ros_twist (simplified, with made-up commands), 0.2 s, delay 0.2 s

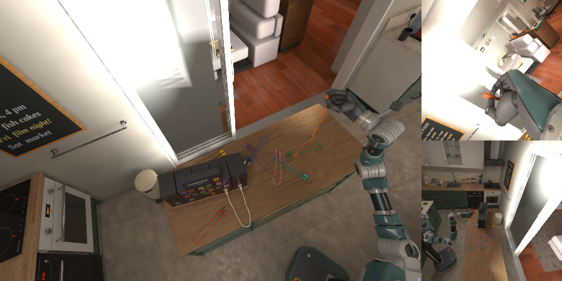R 579 -392 1618, 93 36 3, 36 -93 -1, 0, tips 17 35 106, 19 55 108, 6 45 63, -10 43 56, -22 42 51. Base. Camera 549 236 2213, 41 -35 -84, -79 -59 -14

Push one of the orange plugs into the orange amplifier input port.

twist: {linear: {x: 0.000, y: -0.002, z: 0.000}, angular: {x: 0.00, y: 0.00, z: 0.00}}
gripper: {position: 0.000}
thumb: {thumb_x: -0.004, thumb_y: -0.009, thumb_z: 0.005}
index: {index_x: -0.003, index_y: 0.005, index_z: 0.005}
middle: {middle_x: 0.000, middle_y: 0.000, middle_z: 0.000}
ring: {ring_x: 0.000, ring_y: 0.000, ring_z: 0.000}
little: {little_x: 0.000, little_y: 0.000, little_z: 0.000}
cmd_vel: {linear: {x: 0.000, y: 0.000}, angular: {z: 0.00}}
